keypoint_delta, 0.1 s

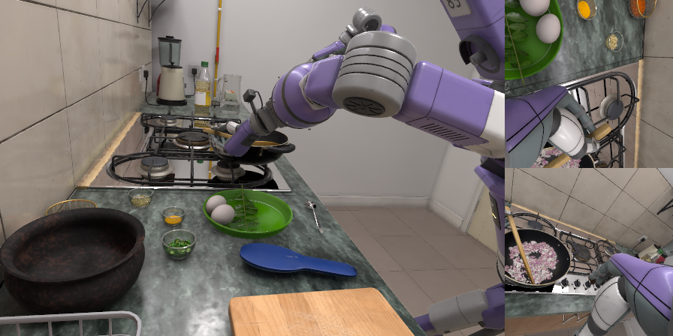R 230 91 1077, 0 100 0, -93 0 36, 96, tips 15 -12 123, 21 106 124, 4 106 125, -13 107 122. L -75 227 831, -65 6 75, 22 -94 27, 7, tips 15 -33 125, 20 -55 126, 4 -55 126, -13 -55 122. Camera 1252, 4 35 94, 99 -10 0

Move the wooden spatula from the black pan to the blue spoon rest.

R500500500 L500493500498508498502494502t502477491i500512495m501508497r501504498
